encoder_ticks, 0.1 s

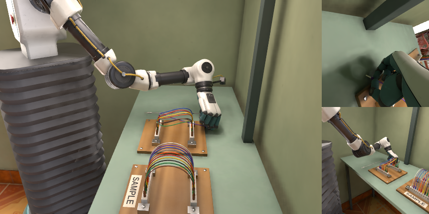R joints 25 25 62 -12 -98 79, 403 -527 -4, -25 10 -96, -12 -99 -7, 0, tips 18 38 105, 19 52 108, 7 44 69, -9 40 61, -21 40 55. Torso joints 366. Base. Camera -226 -1154 513, 51 74 -44, 82 -57 -1
2332,2328,2757,1912,932,2943,0,18,38,105,19,52,108,7,44,69,-9,40,61,-21,40,55,366,0,0,2048

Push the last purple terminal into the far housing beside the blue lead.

2331,2334,2783,1916,909,2936,0,21,59,91,24,31,90,7,44,67,-10,40,58,-21,40,53,366,0,0,2048
